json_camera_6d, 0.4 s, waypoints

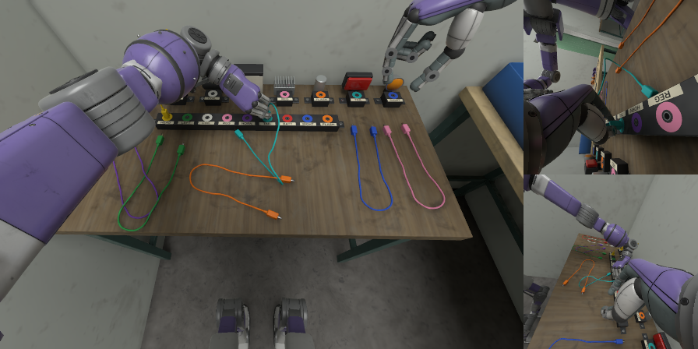R 220 -148 335, -10 67 74, -92 -34 18, 14, tips 15 26 124, 15 67 125, 6 44 74, -10 41 66. L 9 -169 584, 63 15 76, -48 -69 54, 0, tips 13 -39 122, 16 -61 126, 7 -45 63, -10 -43 56. Base. Head 0 62. Camera 483, 0 -47 -88
{"right": {"position": [0.220, -0.148, 0.335], "rotation": [-0.372, 0.663, -0.650, -0.923, -0.337, 0.185], "gripper": 0.014, "thumb": [0.015, 0.026, 0.124], "index": [0.015, 0.067, 0.125], "middle": [0.006, 0.044, 0.074], "ring": [-0.010, 0.041, 0.066]}, "left": {"position": [0.009, -0.169, 0.584], "rotation": [-0.604, 0.708, 0.366, -0.485, -0.690, 0.537], "gripper": 0.000, "thumb": [0.013, -0.039, 0.122], "index": [0.016, -0.061, 0.126], "middle": [0.007, -0.045, 0.063], "ring": [-0.010, -0.043, 0.056]}, "base": [0.000, 0.000, 0.000], "head": [0.001, 1.080]}

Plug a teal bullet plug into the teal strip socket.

{"right": {"position": [0.176, -0.117, 0.348], "rotation": [-0.116, 0.704, -0.701, -0.993, -0.105, 0.058], "gripper": 0.014, "thumb": [0.015, 0.026, 0.124], "index": [0.015, 0.067, 0.125], "middle": [0.006, 0.044, 0.075], "ring": [-0.010, 0.040, 0.066]}, "left": {"position": [0.004, -0.180, 0.559], "rotation": [-0.604, 0.708, 0.364, -0.489, -0.691, 0.533], "gripper": 0.002, "thumb": [0.013, -0.037, 0.122], "index": [0.015, -0.063, 0.126], "middle": [0.007, -0.045, 0.063], "ring": [-0.010, -0.043, 0.055]}, "base": [0.000, 0.000, 0.000], "head": [0.002, 1.080]}
